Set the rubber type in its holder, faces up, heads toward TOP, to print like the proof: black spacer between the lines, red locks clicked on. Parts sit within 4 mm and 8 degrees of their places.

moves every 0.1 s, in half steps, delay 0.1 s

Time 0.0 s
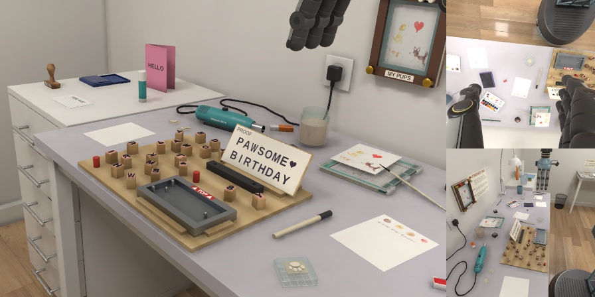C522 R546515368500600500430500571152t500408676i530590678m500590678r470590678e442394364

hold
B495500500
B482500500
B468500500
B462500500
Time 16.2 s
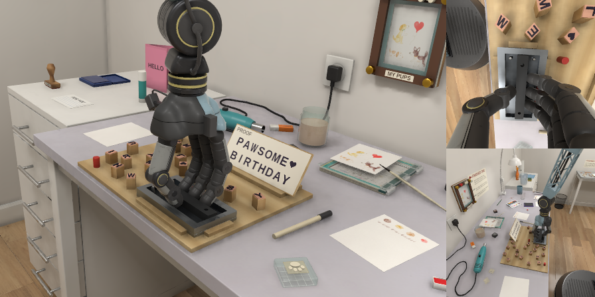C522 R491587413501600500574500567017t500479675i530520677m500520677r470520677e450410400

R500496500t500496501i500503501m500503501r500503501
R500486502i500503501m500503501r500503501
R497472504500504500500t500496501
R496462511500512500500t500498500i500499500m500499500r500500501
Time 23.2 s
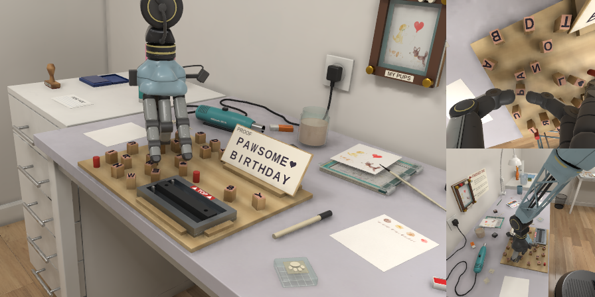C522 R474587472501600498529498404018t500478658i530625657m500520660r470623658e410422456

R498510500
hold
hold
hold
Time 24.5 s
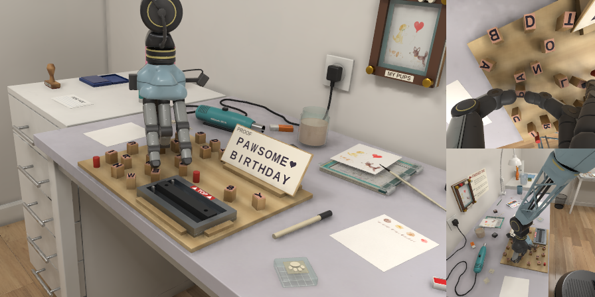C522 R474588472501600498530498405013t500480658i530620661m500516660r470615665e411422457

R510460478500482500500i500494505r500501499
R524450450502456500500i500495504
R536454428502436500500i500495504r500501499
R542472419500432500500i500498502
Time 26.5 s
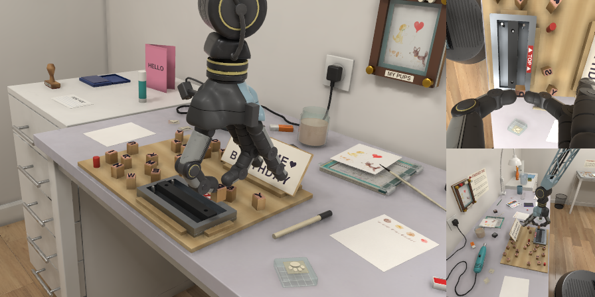C522 R505580406500600499574501567012t500480658i530615665m500516660r470613666e452408392

hold
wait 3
R500502500
R502506500
R502510500
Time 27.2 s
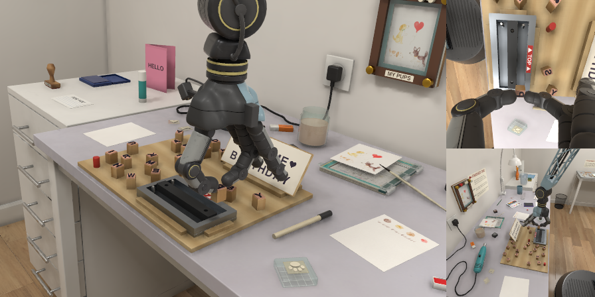C522 R505580406500600499575501567012t500480658i530615665m500516660r470613666e452409393

R502512500
R500510500
R500510500
R500508500
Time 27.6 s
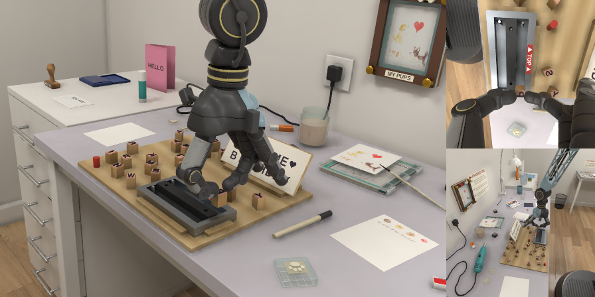C522 R506582406500600499575501567012t500480658i530615665m500516660r470613666e454410393

R500508500
R498506500
R498504498
R498506498
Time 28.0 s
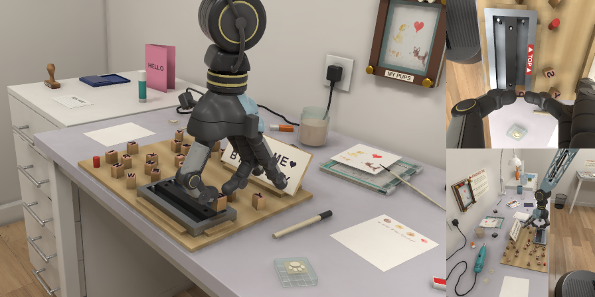C522 R506584406500600499575501567012t500480658i530615665m500516660r470613666e455411393

R500508498
R502510498
R502510498
R500510498
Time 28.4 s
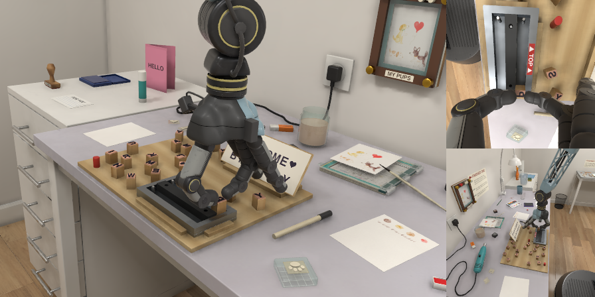C522 R506586405500600499575501567012t500480658i530615665m500516660r470613666e456413394

R500508500
hold
hold
hold
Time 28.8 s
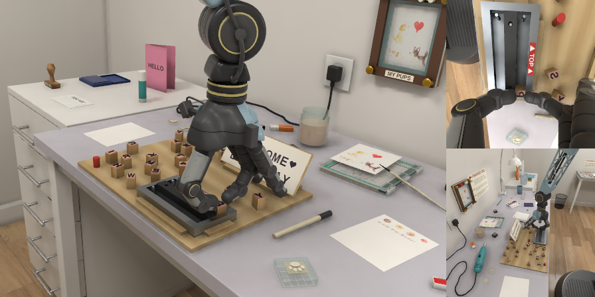C522 R506587405500600499575501567013t500480658i530615665m500516660r470613666e457413394

Rt500501499m500499499r500502499
Rt500500501i500501500m500499500r500501500
Rt500499500i500501500m500501500
hold
Rt500498500m500502500
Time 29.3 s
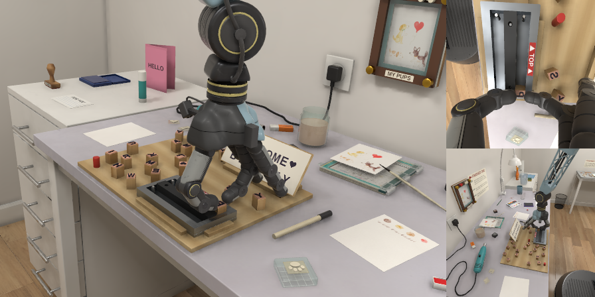C522 R506587405500600499575501567014t500480658i530616664m500517660r470613667e457413394

Ri500502498m500503500r500504497
Ri500505496r500507494
hold
R500490500i500508493r500508493
R500472502r500509492
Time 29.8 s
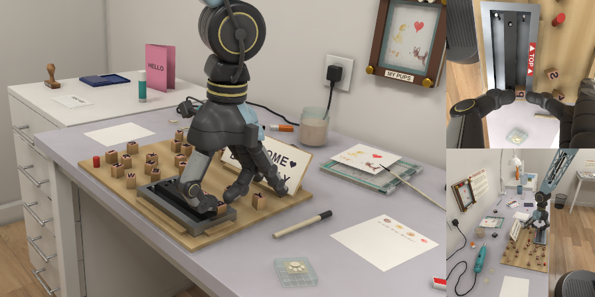C522 R506587405500600499575501567018t500479658i530620662m500519660r470616665e456413394

R496448520i500504496
R491424545i500504496r500505496
R489412579i500505496r500505496
R483416607i500503497r500504496
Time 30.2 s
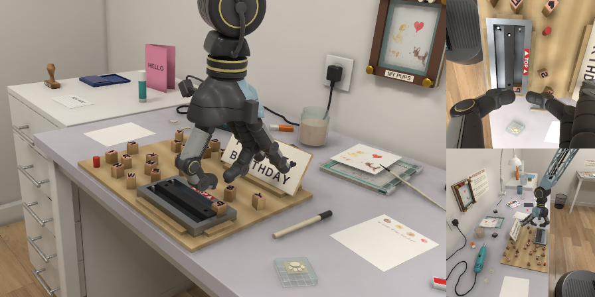C522 R505574412500600500575500566018t500478658i530621661m500520660r470622660e445404396

R480440622i500504497r500502498
R479470628r500503498
R481498629500502500500r500504496e484516570
R481518629r500502498e495528577
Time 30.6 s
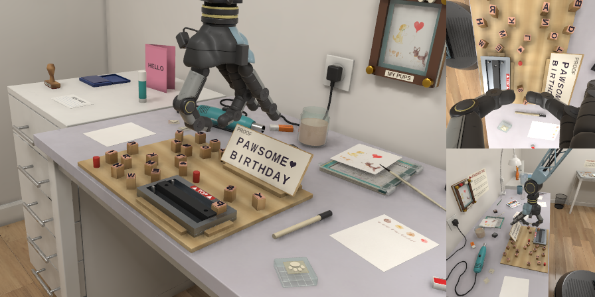C522 R501563438500600499575501566018t500478658i530625657m500520660r470623658e437403409

R479532628e503536578
R480546626e509546581
R480556626502500500500
R480562626502502500500
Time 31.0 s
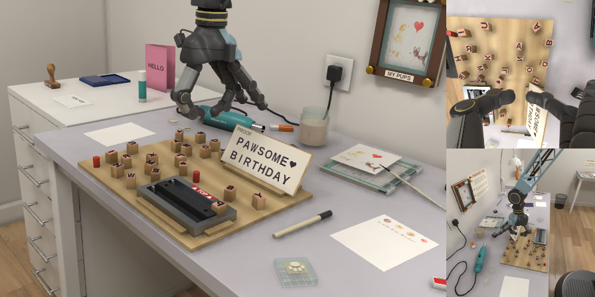C522 R497571466500600499575501566018t500478658i530624658m500520660r470625657e438413427

R483558611
R487548587
R494534554
R498518522
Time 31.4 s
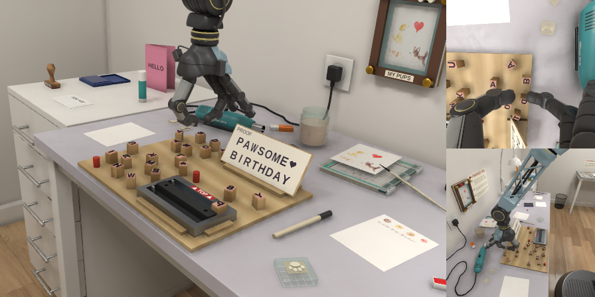C522 R494583489500600498576501565018t500478658i530624658m500520660r470625657e439424441

R501508504
hold
R500500498
hold
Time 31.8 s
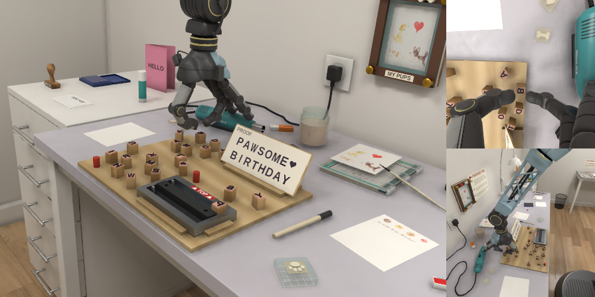C522 R494585490500600499576500565018t500478658i530624658m500520660r470625657e440425441

hold
hold
hold
R500504500
R500508500500502500500
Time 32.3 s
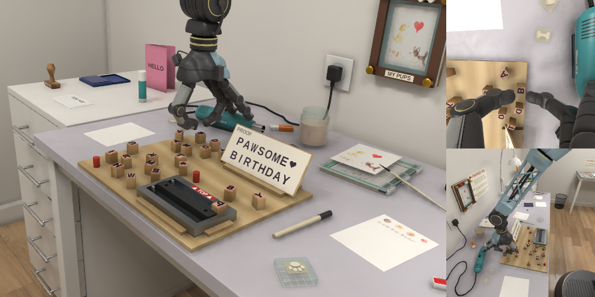C522 R494585490500600499576500565018t500478658i530624658m500520660r470625657e440425441

R502508498
R502508498500502500500
R500510500
R500510500
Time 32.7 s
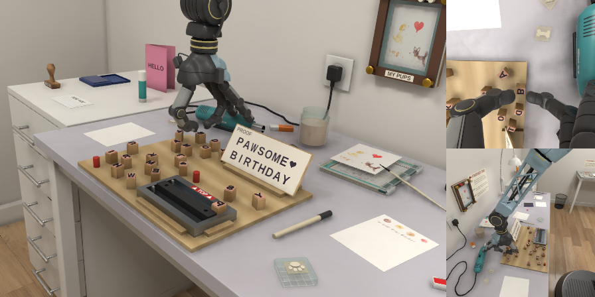C522 R494587490500600499577500564018t500478658i530624658m500520660r470625657e441426442

R500510500
R500508500
R500506500i500498501
R500498500i500498501
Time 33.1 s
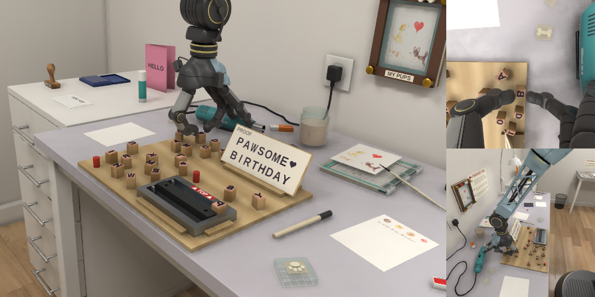C522 R494588490500600500577500564018t500478658i530625657m500520660r470625657e441427442

Ri500497502
Ri500497502
Ri500506494
Ri500508493
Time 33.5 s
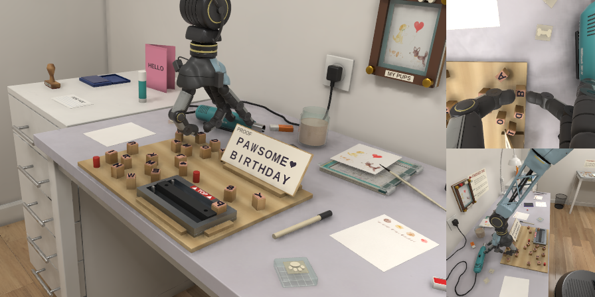C522 R494588490500600500577500564018t500478658i530616664m500520660r470625657e441427442

Ri500509492
R500500500500500500500
R500502500503500496500i500506494
R500502500505500495500i500506494
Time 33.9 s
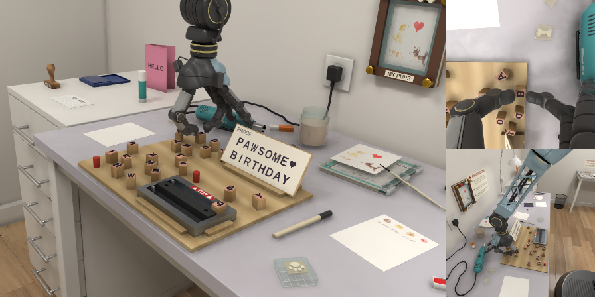C522 R494588490501600500577499564018t500478658i530621661m500520660r470625657e441427442

R500502500i500504496
R500502500500500498500i500503497
hold
Ri500503497
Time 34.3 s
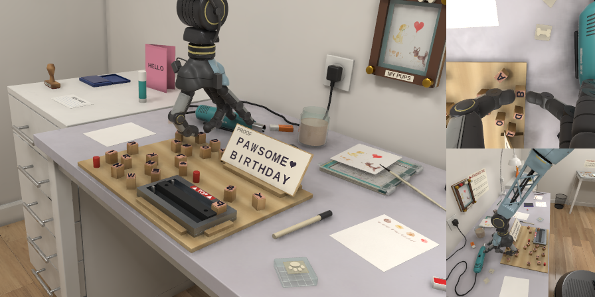C522 R494589490503600502577497564018t500478658i530620661m500520660r470625657e440426442

Ri500503497
Ri500503497
Rt500503500i500506495m500497500
Rt500505500m500495500
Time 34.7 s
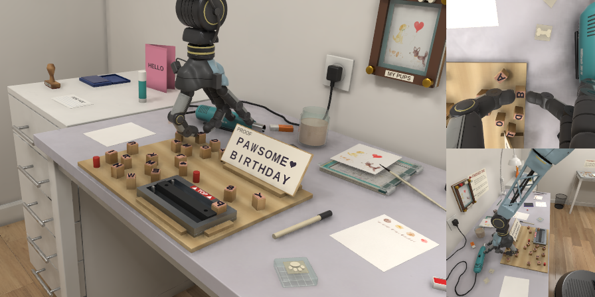C522 R494589490503600502577497564017t500479658i530619662m500519660r470625657e440426442

Rm500495500
Rt500504500m500495500
Rt500500498m500498498r500498501
Rt500501498i500497503m500497498r500494505
R500494498i500495504r500493506
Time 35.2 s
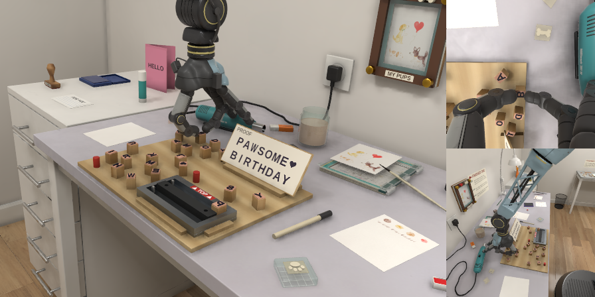C522 R494589490503600502577497564012t500481659i530624657m500516660r470623658e440426442

R501476496t500502499i500494505m500497499r500494505
R501452484i500495504r500493505
R502428460i500494504r500493505
R503414431
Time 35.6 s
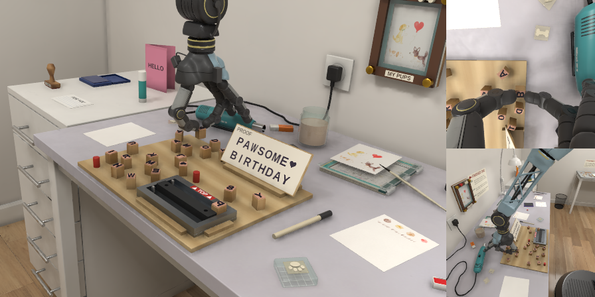C522 R494582488503600502577496564012t500481658i530618663m500516660r470615665e437419436

R504422405i500495503
R505444389500498500500
R504472383
R505490381
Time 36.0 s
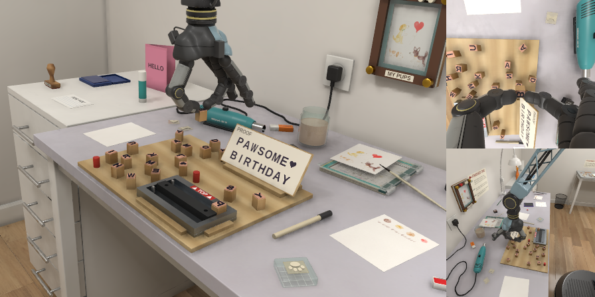C522 R495567467504600503576495565012t500481658i530612667m500516660r470611667e434406420

R505500381
R505500381498498500500
R504502383
R506508383500498500500i500499501r500499501
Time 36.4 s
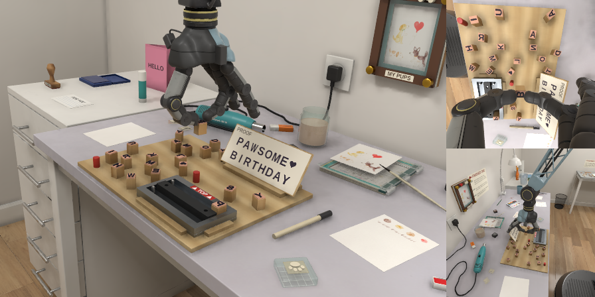C522 R496567441504600503575495565012t500481658i530612667m500516660r470611667e435401406

R507520381
R505528381
R504538385
R504542393498498500500
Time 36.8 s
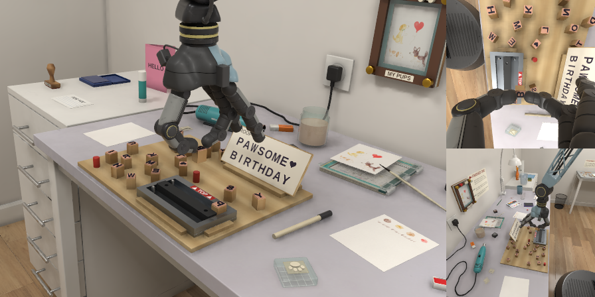C522 R496571415504600503575495566012t500481658i530611668m500516660r470610668e441401392

R505538413
R503528444
R501518474
R500510492
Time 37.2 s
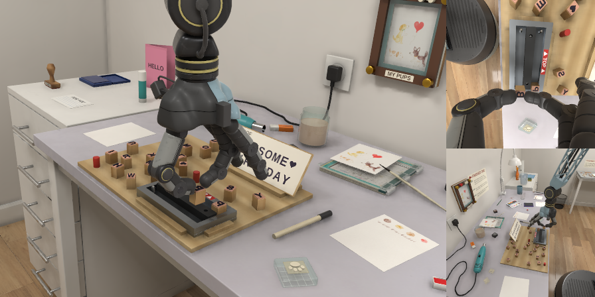C522 R497579398504600503574495567012t500481658i530611668m500516660r470610668e448404385

hold
hold
hold
hold
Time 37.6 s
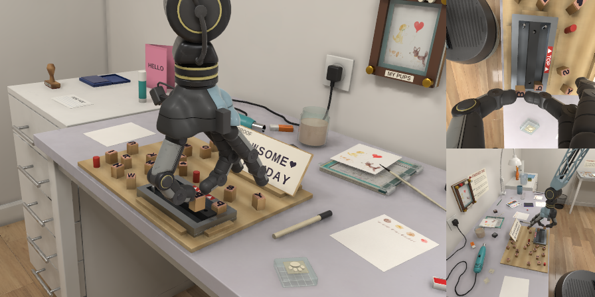C522 R497580398504600502574496567012t500481658i530611668m500516660r470610668e448404386

hold
hold
R502506502502500500500
R502510502
R502510502
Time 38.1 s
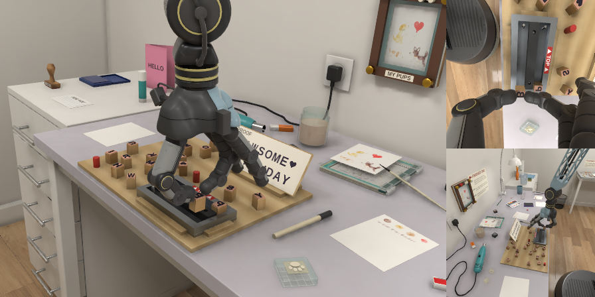C522 R497581398504600503575495567012t500481658i530611668m500516660r470610668e449405385

R502510502
R500510500
R500510498
R500508500500500498500
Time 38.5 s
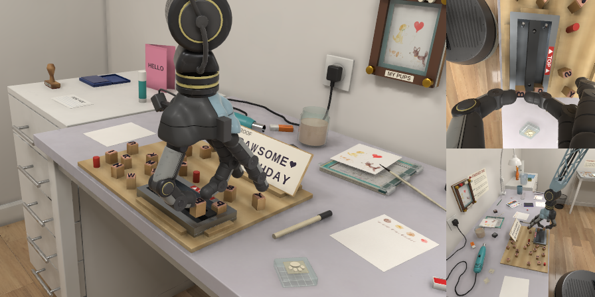C522 R497583398504600503574495567012t500481658i530611668m500516660r470610668e451407385

R500506502
R502506502
R502506500
R502508498
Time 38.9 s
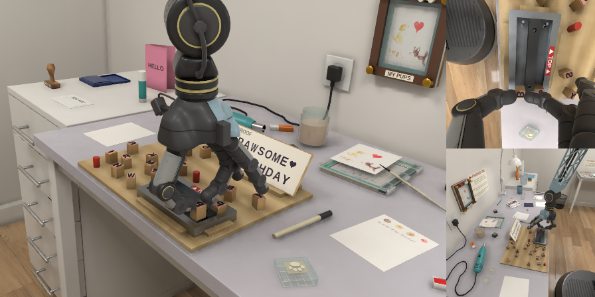C522 R498585399504600503574495567012t500481658i530611668m500516660r470610668e452408386

R502508498
R502508498
R502510498
R500508498
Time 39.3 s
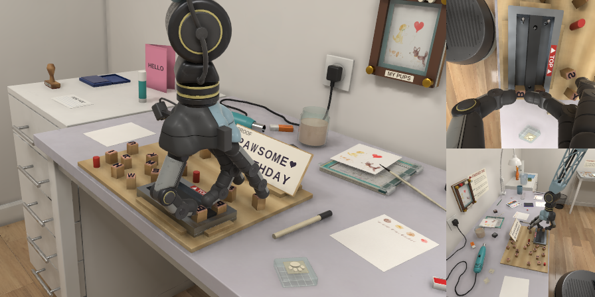C522 R498586398504600503574495567012t500481658i530611668m500516660r470610668e454409386

R500506498
hold
R500500500
hold
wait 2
